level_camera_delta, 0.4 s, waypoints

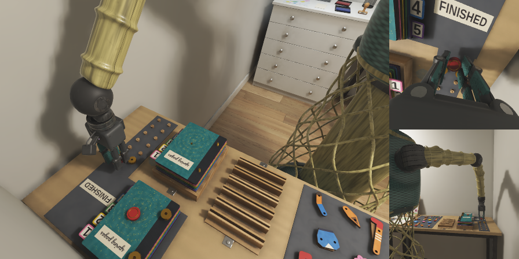R -220 521 372, -1 100 0, -85 -1 52, 29. Base. Camera 1375, 2 72 69, 100 -3 0

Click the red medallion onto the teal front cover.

R627426520500500500483 B500500500
